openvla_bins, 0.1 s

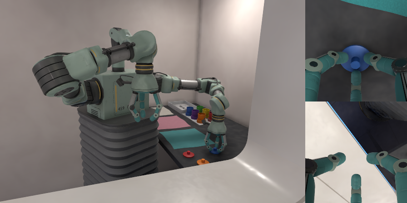R -28 51 735, -1 97 24, 74 -16 65, 39, tips 0 -28 146, 24 14 146, -24 14 146. L 322 239 1085, -1 97 24, 46 -21 86, 30, tips 0 23 146, 20 -12 147, -20 -12 147. Base. Camera 1396, 1 -97 -24

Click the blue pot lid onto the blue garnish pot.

128 128 128 128 128 128 71 128 128 128 128 128 128 128 128 128 128 128 128 128 128 128 37 128 127 128 127 129 128 129 129 128 128 128 128
